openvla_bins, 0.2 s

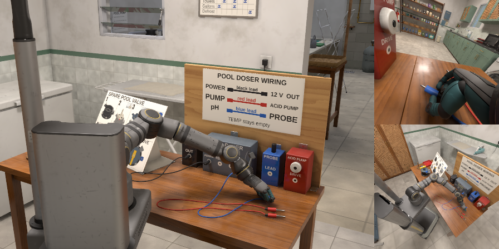R 290 275 1495, 39 79 48, 51 25 -82, 11, tips 15 23 90, 14 56 91, 5 36 62. Base. Camera 725, 0 -95 -31

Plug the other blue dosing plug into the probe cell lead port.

128 129 128 128 128 128 34 128 128 128 128 128 128 128 128 128 128 128 128
